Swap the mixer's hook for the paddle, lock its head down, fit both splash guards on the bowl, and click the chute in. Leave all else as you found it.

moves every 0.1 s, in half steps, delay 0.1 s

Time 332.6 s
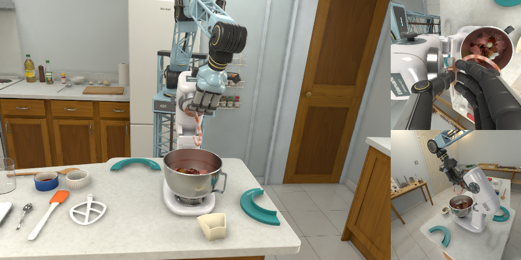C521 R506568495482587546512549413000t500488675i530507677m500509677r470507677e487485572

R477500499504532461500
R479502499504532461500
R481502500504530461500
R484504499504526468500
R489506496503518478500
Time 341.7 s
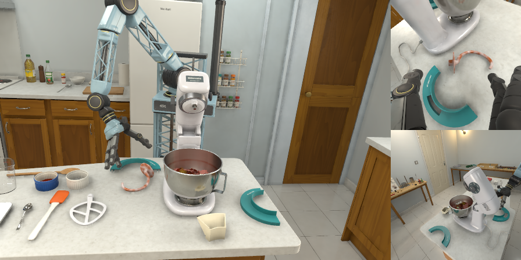C521 R438641538560575472440519422149t500413676i530625657m500585679r470624657e417483600

R465468423520516515500t500510499m500490499
R456472416523520520500t500508499m500490499
R450480416526522523500t500507500m500495500
R444490414525524525500t500506500m500495500
R441500413525526527500t500504500e572522429
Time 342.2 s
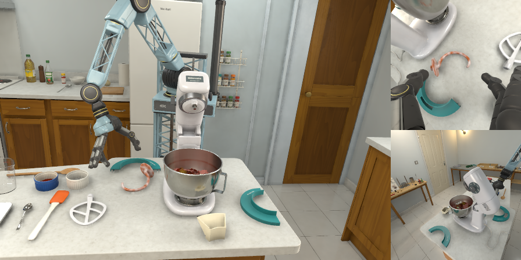C521 R427635517543588480425523437122t500426676i530625657m500571678r470625657e435481588

R441510413524526529500t500508502i500498502m500477501r500497503
R443520411523528531500t500497500i500499500m500498500r500501500
R449530411521528530500t500500499
R458534412519528532500t500499499i500502498m500508499r500501499
R469536416515526530500t500503499i500503497m500504499
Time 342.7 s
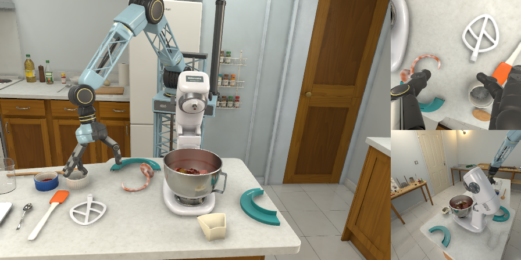C521 R412640495517598493408513462113t500428676i530620661m500565678r470624657e452495566

R483534425513522525500i500503497
R491528446509514518500i500505496m500501500
R494518468503508511500i500505496
R496508488
hold
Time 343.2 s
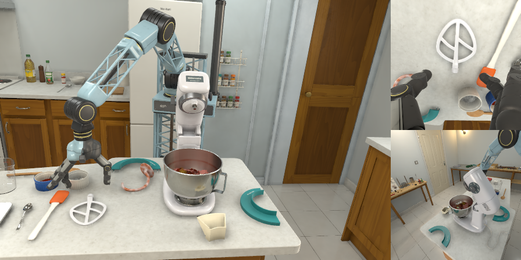C521 R408646480501600500403501477113t500431676i530623659m500567678r470623658e461507555

hold
hold
hold
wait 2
R501504503t500502500m500497500
R501510503502500501500t500506500m500493500
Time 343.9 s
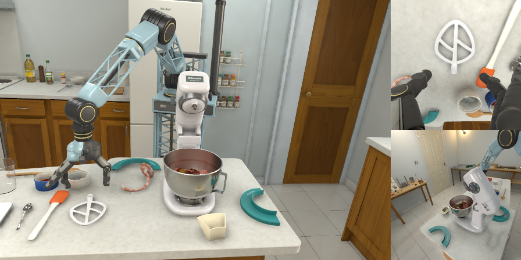C521 R408646480500600500403500477112t500431676i530625657m500567678r470623658e461507555

R501518503t500509500m500490500
R501522503t500511500m500489500
R502524507m500489500
R502524507t500506500m500489500
R503524505t500505500m500489500
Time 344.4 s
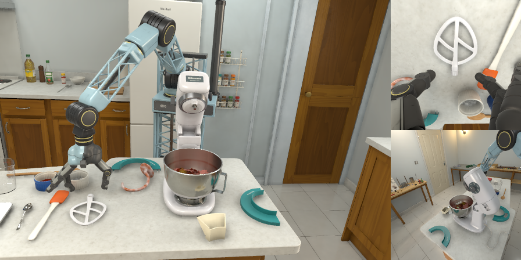C521 R408651481500600500403500477088t500442676i530625657m500553678r470623658e461510553

R501522503t500507500m500488500
R501520503t500508500m500488500
R501516503t500509500m500488500
R501514503t500510500m500488500
R500512500t500512500m500488500
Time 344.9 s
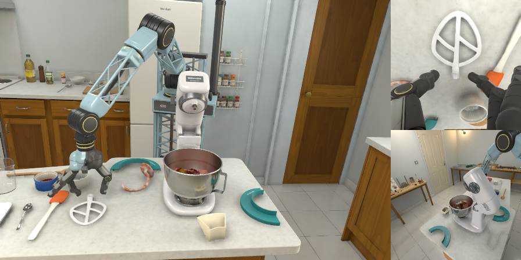C521 R409657482500600500403500477061t500451676i530625657m500535678r470623658e461512552

R500512500t500512500m500489500
R500512500t500512500m500495500
R500512500t500512500m500496500
R500510500t500512500
R498510499t500504499i500499501m500492498r500501499
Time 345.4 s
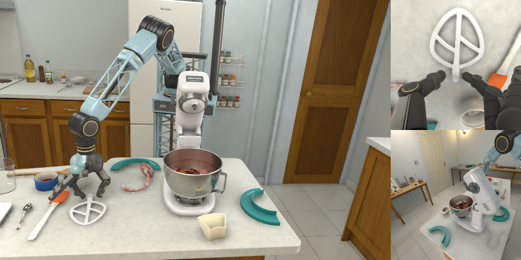C521 R409660482500600501403500477033t500468676i530625657m500524678r470623658e460514551

R498512499t500515495i500496503m500474490r500498502
R500512500t500502500i500500499m500501500r500502498
R499512502t500503501i500501499m500506503r500502498
R501510503t500500501i500501499m500502502r500502498
R500508500t500502499i500498502m500494499r500500499
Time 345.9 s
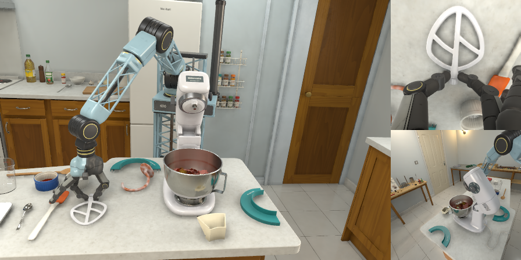C521 R409663482500600500403500477020t500475675i530624657m500519677r470622659e459516550

R500502500t500504499i500495504m500491498r500499500
Rt500505499i500495505m500492498
Rt500506499i500495504m500492498r500501499
Rt500507498i500495504m500490497
Rt500508498i500499501m500489496
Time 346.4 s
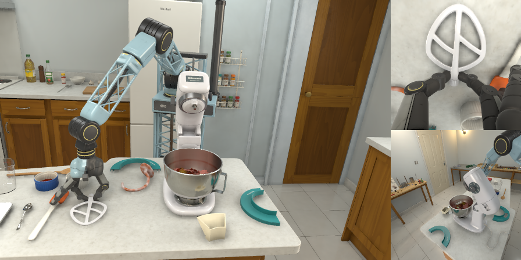C521 R409664482500600500403500477014t500477675i530618663m500514677r470616665e459516550

Rt500509497m500487495r500503498
Rm500486495
Rt500510497i500502498m500485494
Rt500511496m500484493r500501499
Rt500512496m500483493
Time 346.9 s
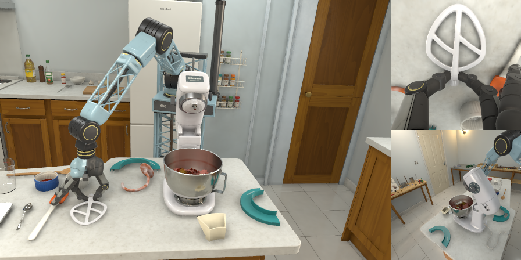C521 R409664482500600500403500477013t500477675i530618663m500513677r470618663e459516550

Ri500497502m500481492r500499501
Rt500513495i500495503m500480491r500497502
R500496500
R500492500t500514495i500496503m500478490r500499501
R500482500t500515494m500477489r500497502
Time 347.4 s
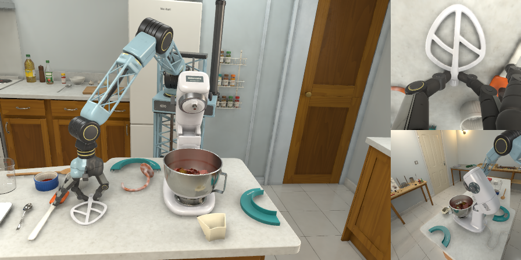C521 R409663482500600500403500477012t500478675i530613666m500513677r470616665e459515550

R500470500
R500458500t500517494i500498501m500475488r500499501
R500448500t500517493i500498501m500474487r500498501
R504442499501502498500
R511438497501506496500t500519493i500499501m500472486r500499500e516472516
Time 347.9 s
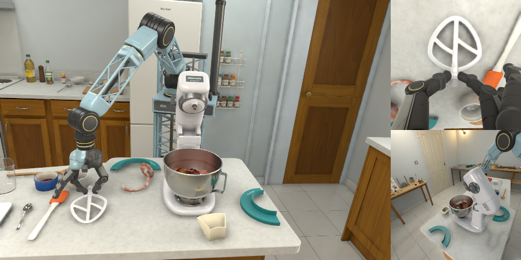C521 R409652482500600501403500477012t500478675i530610668m500513677r470611668e461509554

R527434494505510491500t500519492i500498501m500471485r500497501
R546428494508514488500t500520492m500470484r500496502
R563420496509516486500
R576416500509518486500t500521491i500499501m500468483r500498502
R585412503509516486500t500522491i500499501m500467482
